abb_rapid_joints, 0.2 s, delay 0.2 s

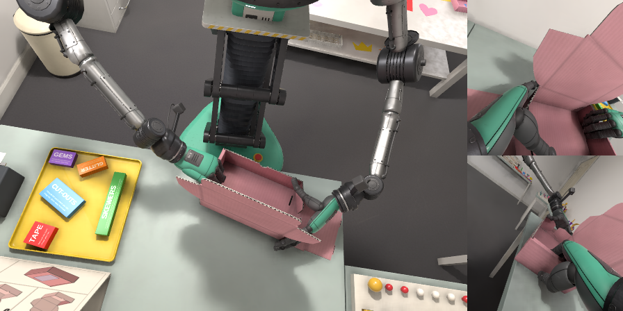R joints 48 53 -85 98 116 -21 -71, 399 -72 781, 9 29 -95, 28 91 30, 3, tips 16 38 123, 21 56 125, 5 56 125, -13 56 122, -28 58 110. L joints 22 34 -32 74 108 -48 0, 486 110 819, -26 -88 -39, -96 19 21, 96, tips 11 36 106, 24 -133 108, 4 -141 113, -16 -136 106, -35 -120 90. Torso joints 313. Base. Camera 680 -74 1524, -43 7 -90, -6 99 10
T_ROB_R: MoveAbsJ [48.4,53.1,-85.3,97.7,116.4,-20.7,-70.7], vmax, fine, tool0;
T_ROB_R: g_MoveTo 2.9;
T_ROB_R: Set_thumb [16.3,38.2,122.9];
T_ROB_R: Set_index [20.9,56.1,125.1];
T_ROB_R: Set_middle [4.8,56.0,125.3];
T_ROB_R: Set_ring [-13.0,56.0,122.1];
T_ROB_R: Set_little [-27.7,58.5,109.9];
T_ROB_L: MoveAbsJ [21.5,34.5,-32.2,73.5,107.8,-48.2,-0.4], vmax, fine, tool0;
T_ROB_L: g_MoveTo 96.0;
T_ROB_L: Set_thumb [10.9,35.7,106.1];
T_ROB_L: Set_index [24.1,-132.5,107.8];
T_ROB_L: Set_middle [4.2,-141.0,112.6];
T_ROB_L: Set_ring [-16.2,-136.1,105.8];
T_ROB_L: Set_little [-34.8,-119.8,89.8];
Set_torso [312.8];
Set_base [0.0,0.0,0.0];

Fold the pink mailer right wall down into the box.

T_ROB_R: MoveAbsJ [45.2,53.4,-82.3,97.7,119.3,-19.9,-74.2], vmax, fine, tool0;
T_ROB_R: g_MoveTo 0.0;
T_ROB_R: Set_thumb [19.3,74.2,102.8];
T_ROB_R: Set_index [19.5,34.0,114.2];
T_ROB_R: Set_middle [4.9,44.6,119.0];
T_ROB_R: Set_ring [-11.0,46.0,117.1];
T_ROB_R: Set_little [-26.7,50.9,107.9];
T_ROB_L: MoveAbsJ [26.0,37.6,-36.2,75.5,103.4,-50.1,13.2], vmax, fine, tool0;
T_ROB_L: Set_thumb [10.3,36.0,105.8];
T_ROB_L: Set_index [24.1,-132.8,107.3];
T_ROB_L: Set_middle [4.2,-140.9,112.7];
T_ROB_L: Set_ring [-16.3,-136.1,105.8];
T_ROB_L: Set_little [-38.6,-119.4,90.1];
Set_base [0.0,0.1,0.0];
